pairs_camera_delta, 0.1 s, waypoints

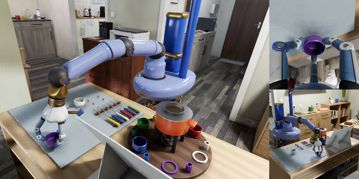R -320 190 673, -23 93 30, -14 27 -95, 51, tips 0 -34 145, 29 17 145, -29 16 145. Base. Camera 531, 6 -90 -44

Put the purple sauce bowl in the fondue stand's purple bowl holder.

position x=+1 y=-19 z=-10 rotation rx=+0.5 ry=-0.2 rz=+0.4 grip=-15 thumb thumb_x=+0 thumb_y=+14 thumb_z=-4 index index_x=-19 index_y=-12 index_z=-8 middle middle_x=+17 middle_y=-9 middle_z=-6
